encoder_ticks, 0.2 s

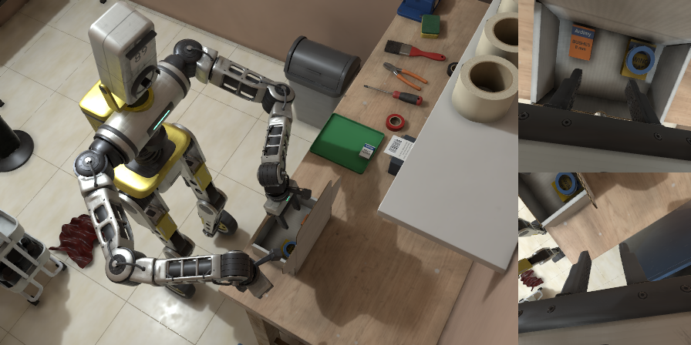R joints 85 38 -67 68 89 -95 -40, 568 -229 220, 9 24 -97, 94 -35 0, 40. L joints 72 13 -74 84 57 -93 65, 512 13 109, 26 -1 -97, -1 -100 0, 60. Torso joints 485. Base. Camera 901 -566 1560, -33 39 -86, 85 52 -9
3012,2482,1283,2827,3058,964,1593,40,2862,2195,1206,3007,2697,989,2792,60,485,0,0,2048

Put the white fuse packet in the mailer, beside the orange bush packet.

3014,2482,1283,2827,3058,963,1594,40,2853,2317,1214,3096,2724,998,2762,60,484,0,0,2048
